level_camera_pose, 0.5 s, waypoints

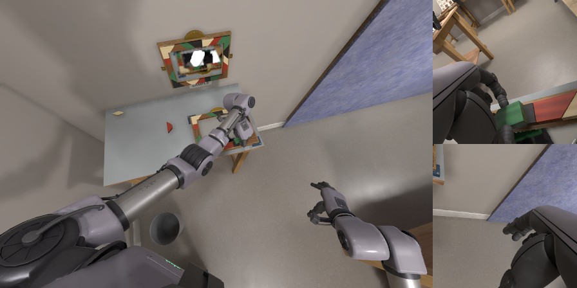R 376 618 26, 0 100 0, 42 0 91, 96, tips 15 -12 123, 26 105 124, 5 106 125, -16 106 122, -40 102 103. L 122 718 324, -1 100 0, -58 0 81, 13, tips 15 -26 109, 22 -63 110, 5 -45 63, -12 -43 56, -28 -40 51. Base. Head 25 67. Camera 757, 0 92 39, 100 0 0
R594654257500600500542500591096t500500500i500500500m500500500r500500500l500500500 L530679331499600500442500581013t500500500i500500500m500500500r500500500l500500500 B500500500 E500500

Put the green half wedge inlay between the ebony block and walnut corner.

L531679331499600500442500581000t503489496i499513493 B504535451
